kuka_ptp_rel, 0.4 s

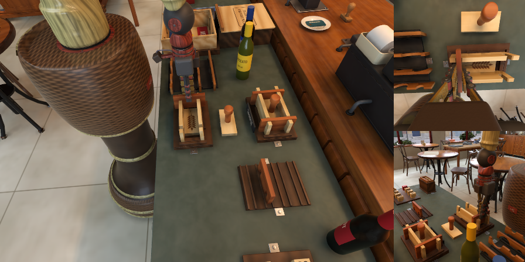R joints 9 10 49 117 -2 5 -17, 358 -49 92, 0 -1 -100, 19 -98 1, 11. Torso joints 365. Camera 490 -616 645, -12 59 -80, 99 12 -6

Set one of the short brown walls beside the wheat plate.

PTP_REL {A1 0.06, A2 1.56, A3 1.60, A4 -1.75, A5 -1.38, A6 -1.40, A7 1.32}
GRIP(0.3)
